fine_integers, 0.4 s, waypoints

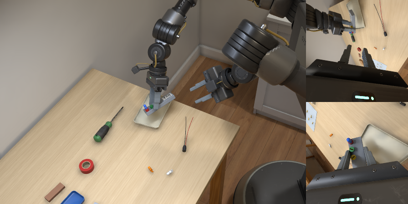R 625 -130 98, 19 49 -85, 32 -85 -42, 41. L 471 -28 244, 70 -22 -68, -31 76 -58, 34. Camera 570 835 1172, 4 -67 -74, -100 3 -8
62529,-13045,9806,-26069,-3727,-3625,4107,47053,-2803,24383,-6930,22907,-5964,3438

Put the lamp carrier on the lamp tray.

63914,-15361,8179,-23917,-12582,-6349,3049,47025,-2843,24472,-6925,22892,-5940,3438
